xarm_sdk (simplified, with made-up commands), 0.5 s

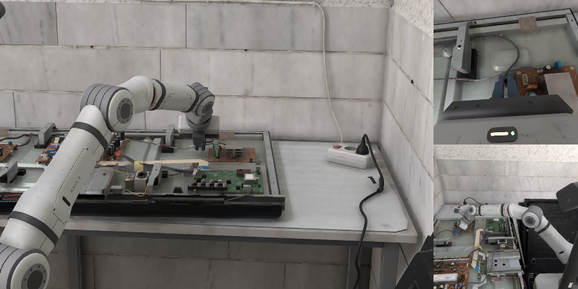R 350 745 55, -4 64 -76, 100 5 -1, 7. Camera 544 -1226 670, -7 95 -29, 100 8 1
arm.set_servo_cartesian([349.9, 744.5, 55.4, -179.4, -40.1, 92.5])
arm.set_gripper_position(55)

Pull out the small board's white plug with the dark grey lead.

arm.set_servo_cartesian([350.0, 744.7, 51.2, -179.4, -39.5, 92.6])
arm.set_gripper_position(3)
